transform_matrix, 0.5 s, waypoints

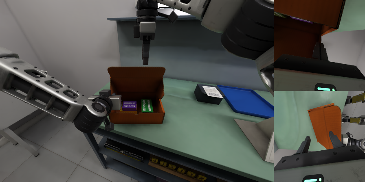R 518 -21 1145, 0 0 -100, -100 -2 0, 63. L 475 127 984, 93 2 -37, -2 100 0, 2. Base. Head 1 34. Camera 128 2 1249, 83 2 -56, 3 -100 0
right matrix: 0.017 -1.000 -0.002 0.518 -1.000 -0.017 -0.002 -0.021 0.002 0.002 -1.000 1.145; gripper: 0.063
left matrix: -0.372 -0.024 0.928 0.475 -0.013 1.000 0.020 0.127 -0.928 -0.005 -0.372 0.984; gripper: 0.002
base: 0.000 0.000 0.000
head: 0.026 0.599

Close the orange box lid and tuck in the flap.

right matrix: 0.017 -1.000 0.000 0.510 -1.000 -0.017 -0.002 0.014 0.002 0.000 -1.000 1.140
left matrix: -0.376 -0.024 0.926 0.475 -0.018 1.000 0.019 0.127 -0.927 -0.010 -0.376 0.983; gripper: 0.000
head: 0.024 0.599
